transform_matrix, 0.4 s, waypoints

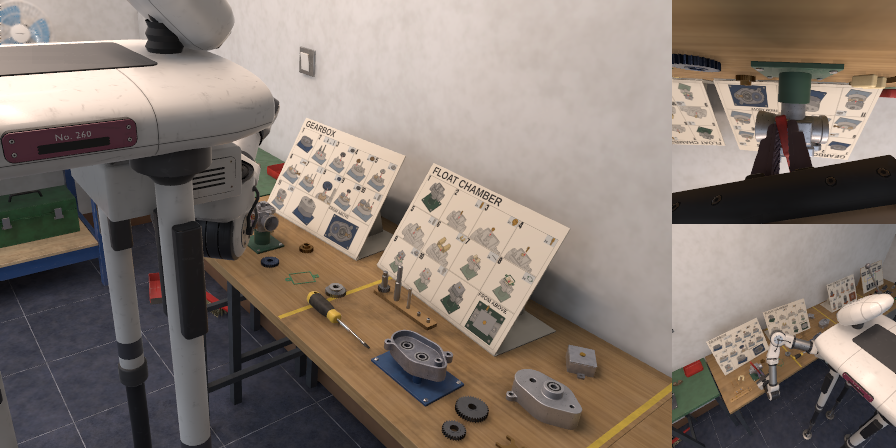R 521 393 76, 97 -6 -23, 0 96 -26, 11. Base. Camera -163 -849 753, 56 71 -43, 80 -60 6
matrix: -0.241 -0.004 0.970 0.521 -0.256 0.965 -0.060 0.393 -0.936 -0.263 -0.234 0.076; gripper: 0.011
base: 0.000 0.000 0.000

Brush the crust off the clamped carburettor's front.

matrix: -0.242 -0.006 0.970 0.528 -0.243 0.968 -0.055 0.406 -0.939 -0.249 -0.236 0.076; gripper: 0.000
base: 0.000 0.000 -0.001
